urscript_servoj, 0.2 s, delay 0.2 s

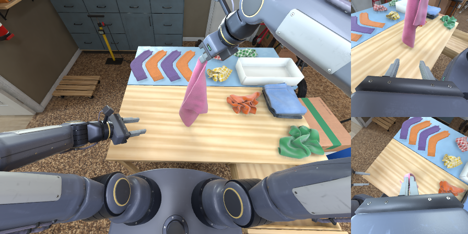R joints -7 5 26 89 -17 64 -9, 455 -79 1246, 44 31 -84, 63 -77 5, 3. L joints 10 -5 -17 144 59 42 -134, 320 162 1018, 47 -67 -57, -82 -57 0, 55. Torso joints 528. Base. Camera 41 3 1528, 54 2 -84, 3 -100 0
servoj([-0.1142, 0.0947, 0.4499, 1.5524, -0.3031, 1.1161, -0.1487]) # right
rq_move(248) # right
servoj([0.1684, -0.0946, -0.2977, 2.5175, 1.0363, 0.7354, -2.3330]) # left
rq_move(128) # left
set_torso([0.528])
set_base([0.000, 0.000, 0.0000])

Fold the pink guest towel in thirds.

servoj([-0.0968, 0.0883, 0.4360, 1.6405, -0.2998, 1.0286, -0.1548]) # right
rq_move(255) # right
set_base([0.000, 0.000, -0.0002])
